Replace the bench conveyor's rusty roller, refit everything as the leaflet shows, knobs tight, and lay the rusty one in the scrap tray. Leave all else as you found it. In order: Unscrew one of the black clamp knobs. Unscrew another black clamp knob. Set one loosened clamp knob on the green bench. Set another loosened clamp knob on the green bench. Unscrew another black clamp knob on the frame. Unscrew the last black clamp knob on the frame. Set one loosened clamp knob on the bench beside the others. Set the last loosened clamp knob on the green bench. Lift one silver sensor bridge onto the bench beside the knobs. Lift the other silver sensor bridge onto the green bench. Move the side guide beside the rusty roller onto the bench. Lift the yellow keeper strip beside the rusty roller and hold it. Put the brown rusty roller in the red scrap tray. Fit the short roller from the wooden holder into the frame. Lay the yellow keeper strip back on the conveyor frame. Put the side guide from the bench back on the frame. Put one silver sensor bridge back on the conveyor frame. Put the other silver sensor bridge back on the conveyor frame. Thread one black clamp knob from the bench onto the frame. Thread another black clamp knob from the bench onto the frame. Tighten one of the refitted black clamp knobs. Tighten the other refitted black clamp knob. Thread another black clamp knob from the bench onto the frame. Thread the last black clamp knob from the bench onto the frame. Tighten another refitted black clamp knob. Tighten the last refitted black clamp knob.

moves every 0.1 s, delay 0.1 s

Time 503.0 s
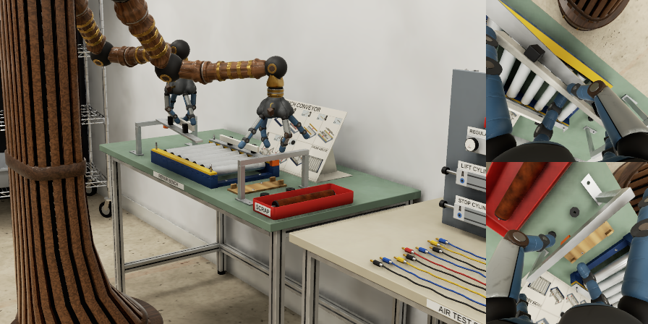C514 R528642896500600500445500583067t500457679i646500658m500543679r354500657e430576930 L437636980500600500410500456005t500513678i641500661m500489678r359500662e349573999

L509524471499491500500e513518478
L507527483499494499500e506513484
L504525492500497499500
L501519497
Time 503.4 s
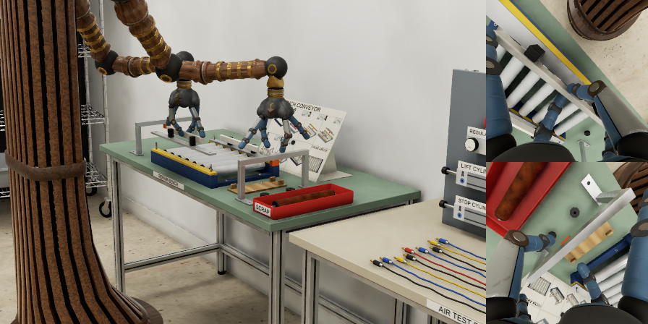C514 R529643896500600500445500583067t500457679i646500658m500543679r354500657e430576930 L442647969500600500417500445005t500513678i641500661m500489678r359500662e355582999

L499512499
L499505501
hold
hold
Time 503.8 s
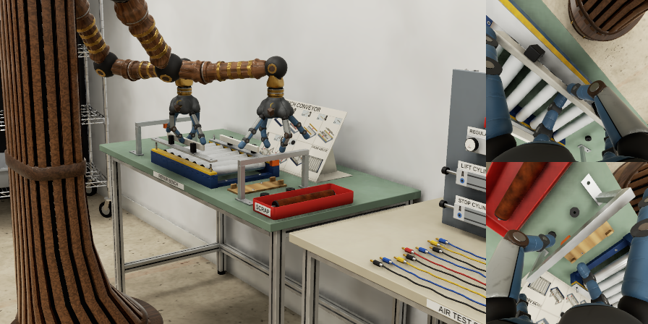C514 R529642896500600500445500583067t500457679i646500658m500543679r354500657e430576930 L442652969500600500417500444005t500513678i641500661m500489678r359500662e355584999

hold
Lt500468475m499540467
hold
hold
L499499500
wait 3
L500501499
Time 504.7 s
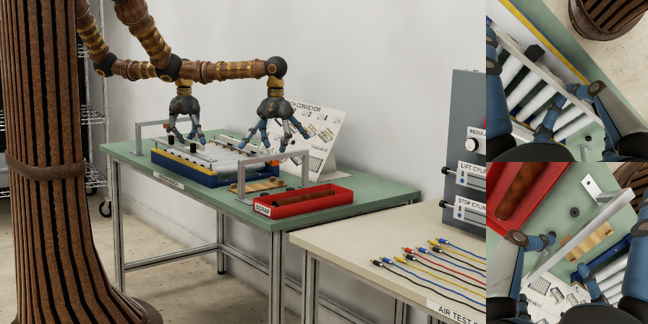C514 R529642896500600500445500583067t500457679i646500658m500543679r354500657e430576930 L442652969500600500417500445005t500513678i641500661m500489678r359500662e354584999

L500504499
L500504498
L500503499
L500502500
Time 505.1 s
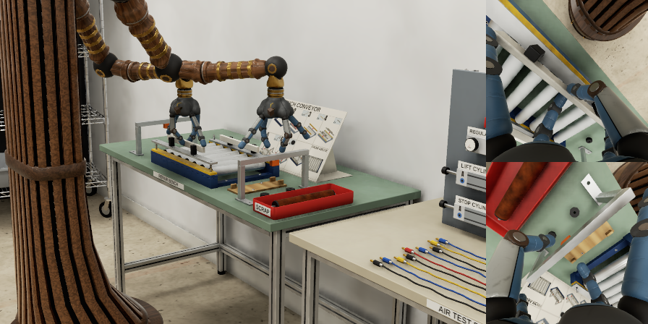C514 R529642896500600500445500583067t500457679i646500658m500543679r354500657e430576930 L442654968500600500417500445005t500513678i641500662m500489678r359500662e354584999

L501500501
L499499502
L496499501
L495499498
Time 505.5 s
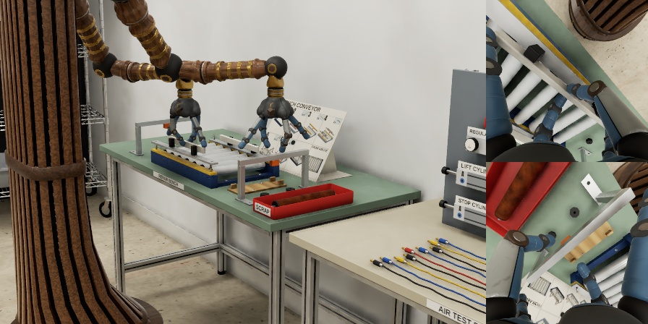C514 R529642896500600500445500583067t500457679i646500658m500543679r354500657e430576930 L442655969500600499417500444005t500513678i641499661m500488678r360500662e354584999

L496499496
L499499495
L503499495
L504498499
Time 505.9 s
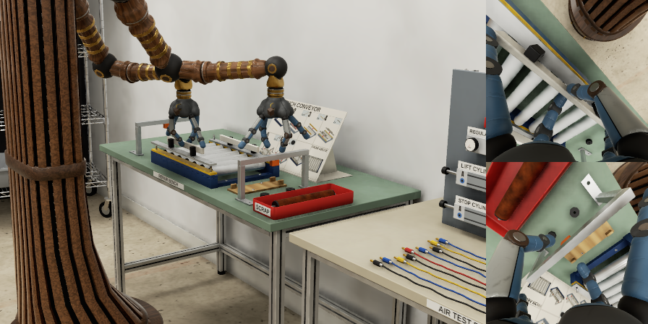C514 R528642896500600500445500583067t500457679i646500658m500543679r354500657e430576930 L442656968500600500417500445005t500513678i641500662m500488678r360500662e353585999

L504498501m500540468
L501498502
L498498502
L498499500
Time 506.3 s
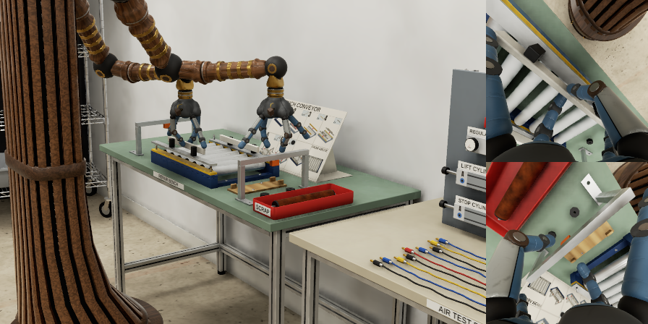C514 R528642896500600500445500583067t500457679i646500658m500543679r354500657e430576930 L442656969500600500417500445005t500513678i641499662m500488679r360499662e354584999

L499500498
hold
hold
L499498499
hold
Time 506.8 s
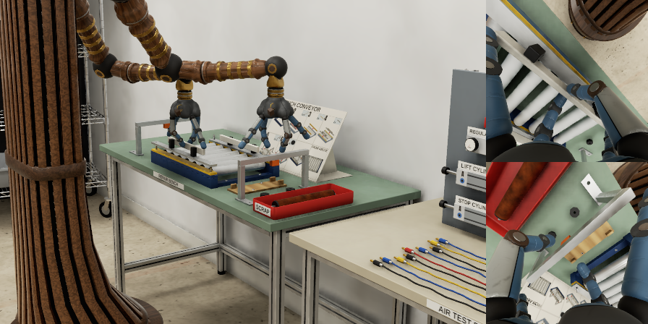C514 R529642896500600500445500583067t500457679i646500658m500543679r354500657e430576930 L442656969500600500417500445005t500513678i641499662m500488679r360499662e354585999

L499498499499500501500
L502499502496500505500e509497501
L504502504493500509500
L503507502495500506500
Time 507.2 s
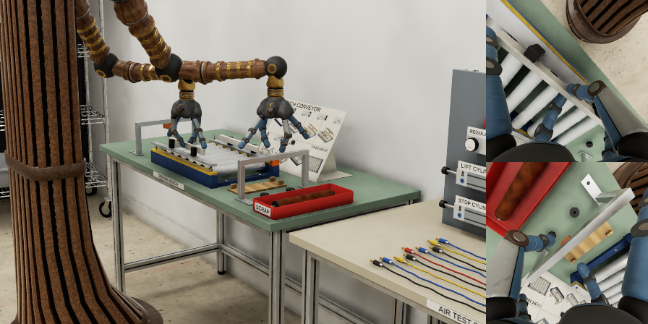C514 R528642896500600500445500583067t500457679i646500658m500543679r354500657e430576930 L443657969495600496417493445005t500513678i641499662m500488679r360499662e355584999

L500511500
L497509498503500497500
L496504497505500494500
L496501496505500494500
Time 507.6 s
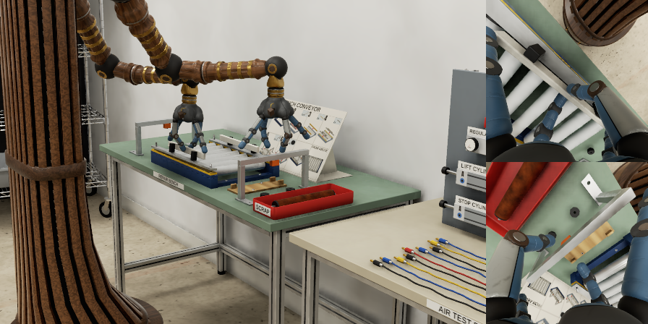C514 R529642896500600500445500583067t500457679i646500658m500543679r354500657e430576930 L443661969494600495417492445005t500513678i641499662m500488679r360499662e356585999

L497500497504500495500
hold
L499499499
hold
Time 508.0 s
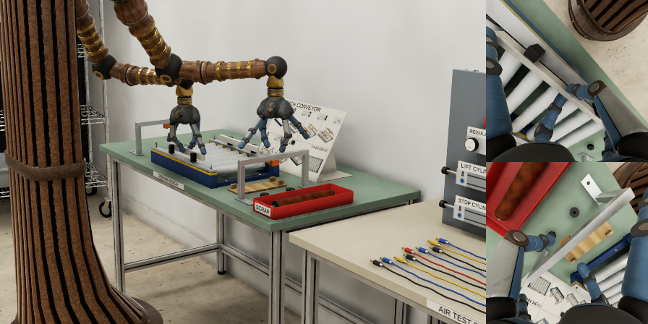C514 R528642896500600500445500583067t500457679i646500658m500543679r354500657e430576930 L442662968500600500417500445005t500513678i641499662m500488679r360499662e353586999

hold
hold
L499500500t500483489i496500503m500522486r504500503
R499499499500500499500 Lt500501500i500500501m500501500r500501500
L499499499m500499500r501500500
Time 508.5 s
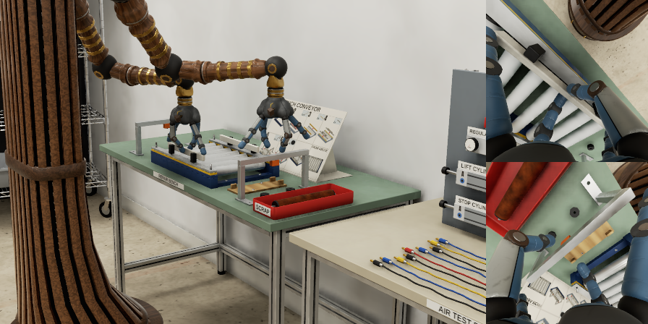C514 R529642896500600500445500583067t500457679i646500658m500543679r354500657e430576930 L442662969500600500417500445006t500513678i641499662m500488679r360499662e353586999

R499500500500500500500 Lt500501500m500499500r501500500
Lt500501499m500498499r500499500
L500498500t500502499m500498499r502500502
L500487500500501500500t500509499i502500498m500489499r501500501
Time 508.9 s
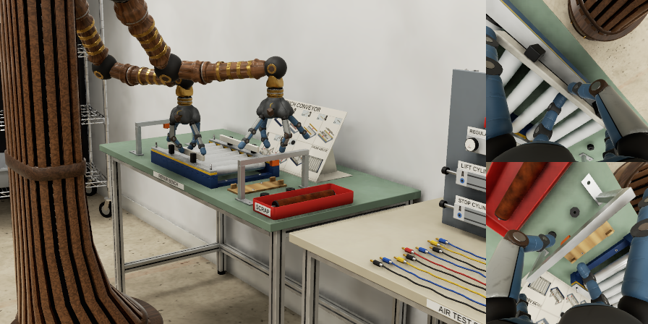C514 R528643896500600500445500583067t500457679i646500658m500543679r354500657e430576930 L442662968500600500417500445011t500516678i641499662m500486679r359499661e353586999

R499500499 L499474499500503500500t500517500i504501497m500485500r496500497e506491509
L498462500500506500500t500519501m500481501e508486514
R499500499 L498455505500508500500t500518501i503501497m500481501r495501496e508483517
L493460522500514500500t500513501i501500499m500484501r497501498
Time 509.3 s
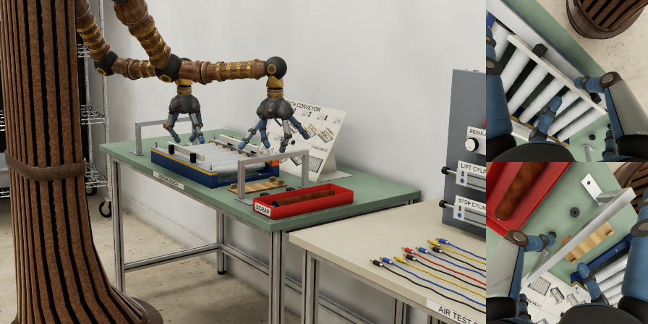C514 R528643896500600500445500583067t500457679i646500658m500543679r354500657e430576930 L442649969500600500413500450045t500534678i645500659m500470679r356499659e355582999

L488471539500520500500t500507500m500489500
L485485550500523501500i501500499r499500499
R499499500 L483495555500523501500
L483499556500523500500e472466531
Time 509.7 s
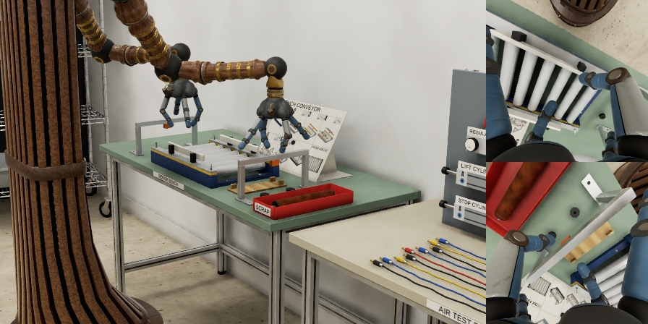C514 R528643896500600500445500583067t500457679i646500658m500543679r354500657e430576930 L437639987500600500402500480067t500544679i646500658m500457679r354500658e349571999

L484499555500523500500e474465528
L484499555500523501500e475467523
L483499555500523501500e476468519
L483500554500523500500e477468517
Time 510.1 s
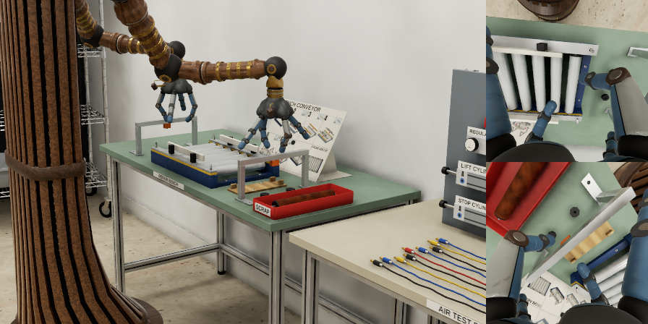C514 R528643896500600500445500583067t500457679i646500658m500543679r354500657e430576930 L428639999500600499402500521068t500544679i646500657m500456679r354500657e333552999

L484499554501523500500
L484499555501523500500
L484499554500523500500
L484499552500522500500
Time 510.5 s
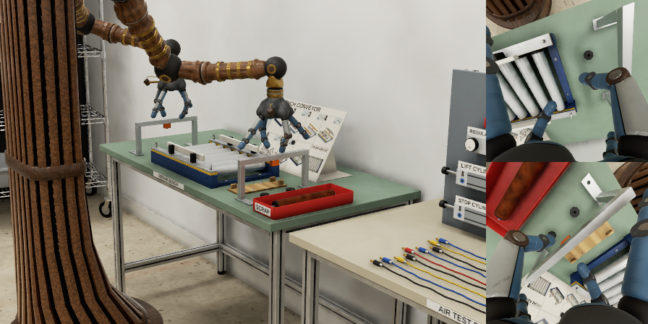C514 R528643896500600500445500583067t500457679i646500658m500543679r354500657e430576930 L422639999500600500414500550068t500544679i646500657m500456679r354500657e325542999

L485499550501521500500
L486499545501519500500e493483505
L488499538500516500500e496486504
L491500531501513500500e498490503
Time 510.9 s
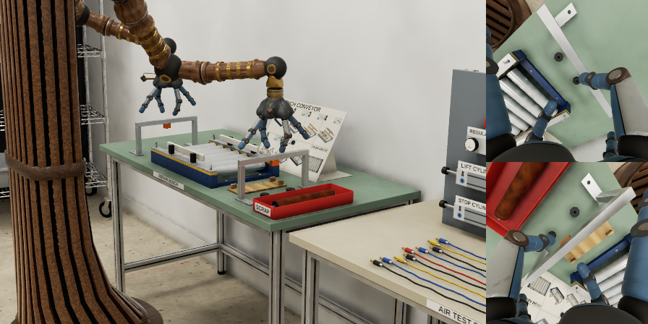C514 R528643896500600500445500583067t500457679i646500658m500543679r354500657e430576930 L416639999500600499434500575068t500544679i646500657m500456679r354500657e319533999

L493503524501510500500e501494502
L495507513501506500500e502501500
L497508505501503500500
L499505500
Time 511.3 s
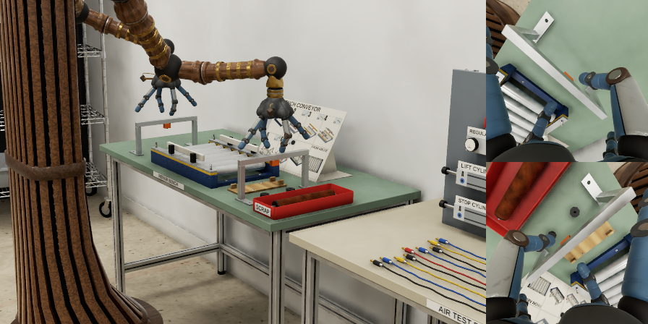C514 R528643896500600500445500583067t500457679i646500658m500543679r354500657e430576930 L413642999500600500445500583068t500544679i646500657m500456679r354500657e317530999

L500501499
hold
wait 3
L500498498
L500498497
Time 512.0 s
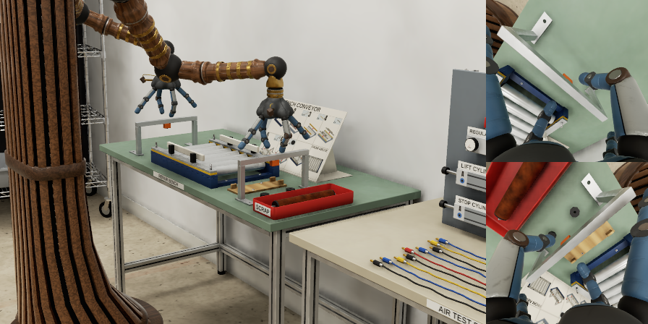C514 R528643896500600500445500583067t500457679i646500658m500543679r354500657e430576930 L413643999500600500445500583068t500544679i646500657m500456679r354500657e318531999

hold
L500499498
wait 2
R500506499t500505500m500495500 L500505498t500496500m500505500
R500512499 L500511498
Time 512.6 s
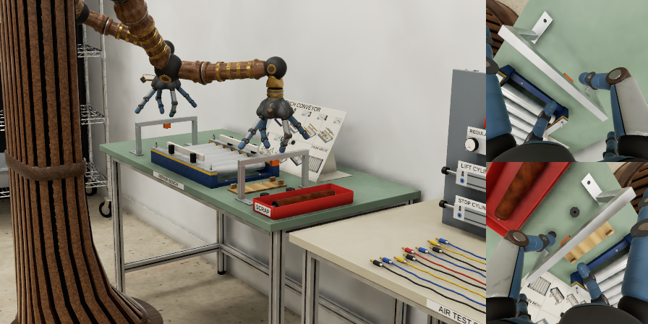C514 R528643896500600500445500583067t500457679i646500658m500543679r354500657e430576930 L413643999500600500445500583068t500544679i646500657m500456679r354500657e318531999

R499513498t500505500 L500512498t500496500m500505500
R499511498t500505500m500495500 L499510499t500496500m500505500
R499510499t500505500m500495500 L499509498t500496500m500505500
R499509499t500505500m500495500 L499508498t500496500m500505500
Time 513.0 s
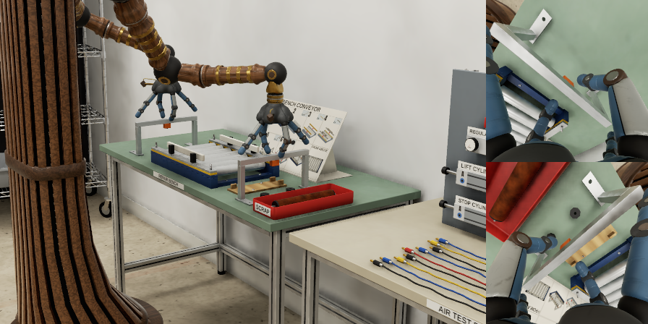C514 R528648896500600500445500583056t500463679i646500658m500538679r354500657e429578928 L414648999500600500445500583058t500539678i646500657m500462679r354500657e319534999

R500506499t500505500m500495500 L499505499t500496500m500505500
R500504498t500505500m500495500 L500503499500499499500t500496500m500505500
Rt500505500m500495500 Lt500496500m500505500
Rt500505500m500495500 L499499499500500500500t500496500m500505500
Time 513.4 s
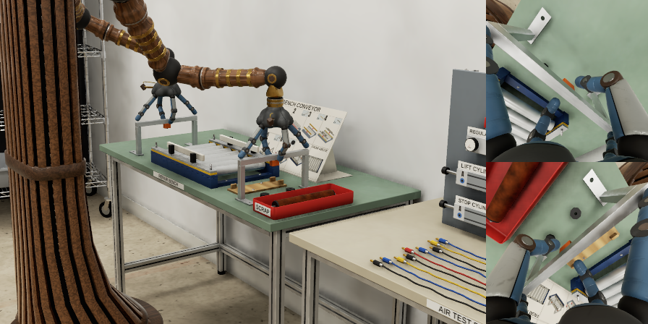C514 R528651896500600500445500583043t500469679i646500658m500532679r354500657e429579927 L414651999500600500444500583047t500534679i646500657m500467679r354500657e319536999

Rt500505500m500495500 Lt500496500m500505500
Rt500505500m500495500 L500499498t500496500m500505500
Rt500505500m500495500 Lt500496500m500506500
Rt500505500m500495500 Lt500496500m500506499
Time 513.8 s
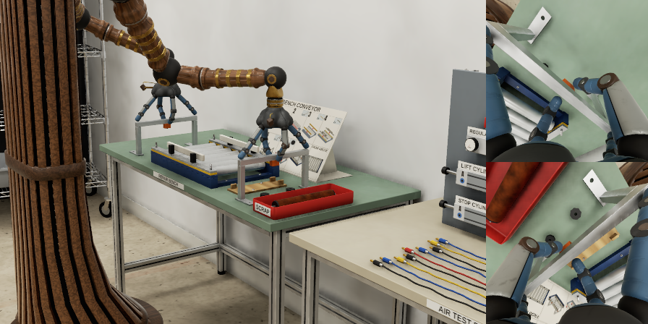C514 R528652896500600500445500583032t500475679i646500658m500527679r354500657e429579927 L414651999500600500444500583036t500529679i646500657m500473679r354500657e319536999

Rt500505500m500495500 Lt500496500m500506499
Rt500505500m500494500 Lt500496500m500505500
Rt500505500m500494500 Lt500496500m500504500
Rt500501500m500494500 Lt500496500m500505500
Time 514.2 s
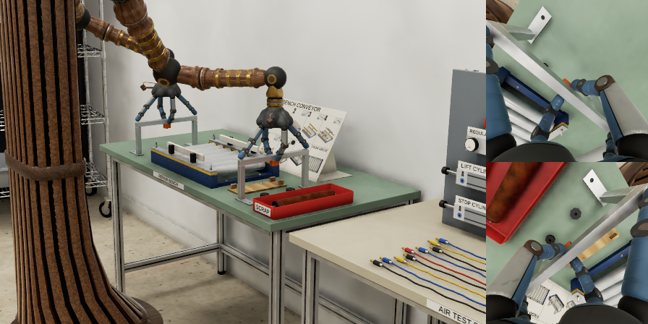C514 R528652896500600500445500583020t500481679i646500658m500521679r354500657e429579927 L414651999500600500444500583025t500524679i646500657m500480679r354500657e319537999

Rt500502499m500497499 Lt500495500m500505500
Rt500514492i498500502m500481488r504500503 Lt500495500m500505500
Rt500526483i495500505m500465474r507500506 Lt500498500m500500499
Rt500533476i491500508m500456463r508500506 Lt500489493i497500503m500519488r503500503
